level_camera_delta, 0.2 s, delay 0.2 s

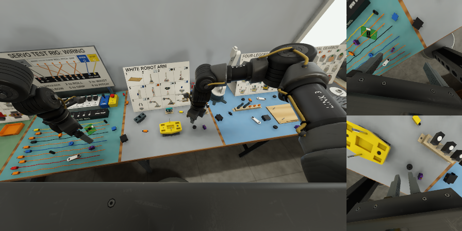R 119 562 364, 0 100 0, 61 0 79, 22. L -405 467 233, 0 100 0, 78 0 -62, 110. Base. Head 0 55. Camera 1476, 0 82 57, 100 0 0

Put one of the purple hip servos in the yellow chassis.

R580535507499554500500 L500500500 B500500500
